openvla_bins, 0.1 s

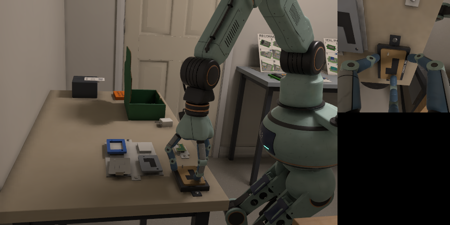R 59 146 865, -7 96 27, 98 12 -17, 67, tips 0 -44 147, 37 22 147, -33 18 146. Camera 439, 8 -95 -32

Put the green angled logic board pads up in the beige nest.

128 127 128 128 128 128 132 128 128 128 128 128 128 127 129 128
